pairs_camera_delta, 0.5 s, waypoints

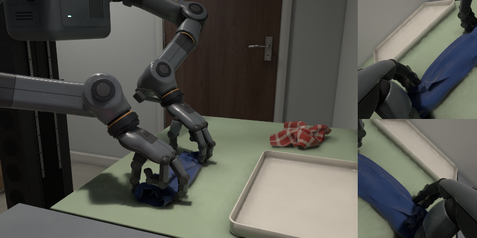R -43 143 688, 0 97 26, 96 7 -27, 78, tips 17 0 124, 28 94 125, 6 94 124, -13 40 67. L 24 91 873, -1 97 26, -86 -14 49, 66, tips 16 -5 123, 27 -88 124, 6 -88 124, -13 -40 66. Base. Camera 333, 0 -97 -26

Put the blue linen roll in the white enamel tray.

R: position x=+0 y=+2 z=+1 rotation rx=+0.2 ry=+0.0 rz=+0.3 grip=-9 thumb thumb_x=+0 thumb_y=+5 thumb_z=+0 index index_x=+0 index_y=-5 index_z=+0 middle middle_x=+0 middle_y=-5 middle_z=+0 ring ring_x=+0 ring_y=+0 ring_z=+0 | L: position x=+0 y=+2 z=+1 rotation rx=+0.2 ry=-0.1 rz=+0.2 grip=-11 thumb thumb_x=+0 thumb_y=-6 thumb_z=+0 index index_x=-1 index_y=+6 index_z=+0 middle middle_x=+0 middle_y=+5 middle_z=+0 ring ring_x=+0 ring_y=+0 ring_z=+0 | base forward=+0 left=+0 turn_left=+0.0
